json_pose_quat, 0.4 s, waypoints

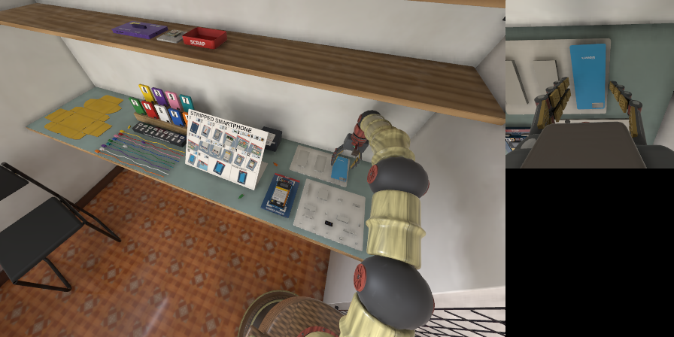R 814 146 855, 0 1 -100, 17 -99 -1, 86. Camera 45 232 1613, 52 31 -79, 52 -86 0
{"arm": {"position": [0.814, 0.146, 0.855], "rotation": [0.004, -0.996, -0.086, -0.003], "gripper": 0.086}}

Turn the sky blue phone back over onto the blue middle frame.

{"arm": {"position": [0.814, 0.146, 0.830]}}
